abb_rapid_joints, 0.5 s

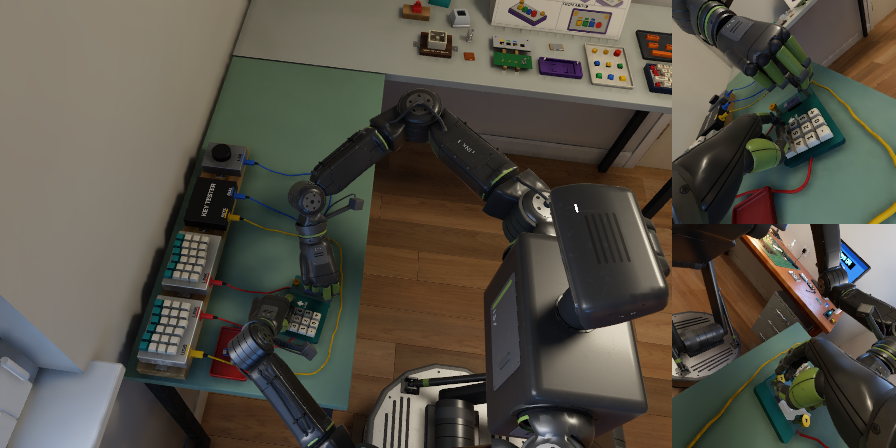R joints 95 48 -109 95 134 -63 -81, 417 -152 48, -4 4 -100, -37 93 6, 6, tips 16 38 123, 23 60 125, 6 59 125, -10 41 58, -21 40 52. L joints 55 6 -47 68 75 -78 -51, 508 -66 13, -1 -10 -99, 6 99 -10, 0, tips 33 -78 94, 29 -109 121, 6 -40 64, -10 -38 59, -22 -38 55. Torso joints 396. Base. Camera 379 390 1140, 3 -55 -84, -99 -12 4
T_ROB_R: MoveAbsJ [94.6,47.8,-109.0,94.7,133.6,-63.1,-80.9], vmax, fine, tool0;
T_ROB_R: g_MoveTo 6.5;
T_ROB_R: Set_thumb [15.9,38.3,122.7];
T_ROB_R: Set_index [23.1,60.3,124.6];
T_ROB_R: Set_middle [5.5,59.2,124.6];
T_ROB_R: Set_ring [-9.6,40.5,57.6];
T_ROB_R: Set_little [-21.4,40.4,52.2];
T_ROB_L: MoveAbsJ [54.8,5.8,-46.9,68.2,74.7,-77.9,-51.0], vmax, fine, tool0;
T_ROB_L: g_MoveTo 0.0;
T_ROB_L: Set_thumb [33.1,-78.0,94.4];
T_ROB_L: Set_index [28.6,-109.2,121.1];
T_ROB_L: Set_middle [5.7,-40.1,64.4];
T_ROB_L: Set_ring [-10.1,-37.7,58.6];
T_ROB_L: Set_little [-22.2,-37.8,54.5];
Set_torso [395.8];
Set_base [0.0,0.0,0.0];

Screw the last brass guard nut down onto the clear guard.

T_ROB_R: MoveAbsJ [110.5,56.8,-127.9,116.3,108.0,-28.2,-22.0], vmax, fine, tool0;
T_ROB_R: g_MoveTo 0.0;
T_ROB_R: Set_thumb [16.8,47.9,118.9];
T_ROB_R: Set_index [22.1,53.8,122.6];
T_ROB_R: Set_middle [5.7,53.1,121.9];
T_ROB_R: Set_ring [-10.1,41.8,56.3];
T_ROB_R: Set_little [-21.5,41.6,51.0];
T_ROB_L: MoveAbsJ [55.3,5.4,-49.0,67.9,72.3,-78.7,-49.6], vmax, fine, tool0;
T_ROB_L: Set_thumb [33.0,-78.9,94.5];
T_ROB_L: Set_index [26.6,-94.2,126.2];
T_ROB_L: Set_ring [-10.2,-37.6,58.9];
T_ROB_L: Set_little [-22.0,-37.9,54.4];
Set_torso [390.1];
Set_base [0.1,0.2,0.0];
